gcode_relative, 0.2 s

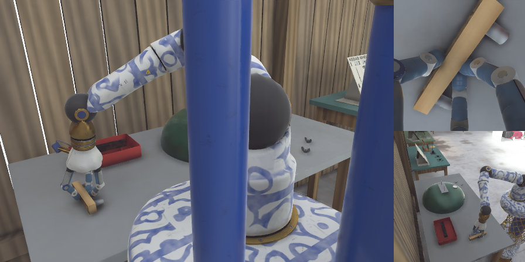R 539 146 25, 17 5 -98, 9 -100 -3, 12, tips 0 -26 146, 4 5 145, -8 5 144. Base. Camera -257 302 481, 78 -51 -36, -56 -83 -3

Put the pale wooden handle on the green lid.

G91 G1 X-0.9 Y0.3 Z23.8 A0.0 B0.0 C0.0 S0.0
